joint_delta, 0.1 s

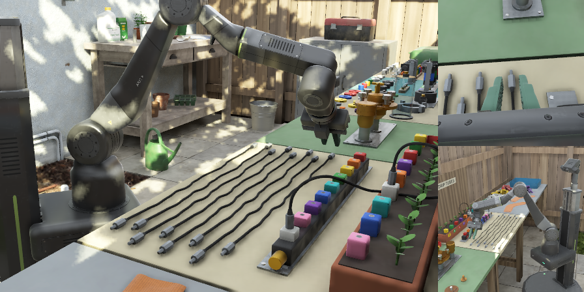R joints 34 42 63 46 68 91, 631 -267 56, 55 43 -72, 63 -78 1, 24. Torso joints 265. Base. Camera -136 -1300 405, 38 88 -28, 92 -39 1

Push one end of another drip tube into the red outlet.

R499511507517486489500 B500500500
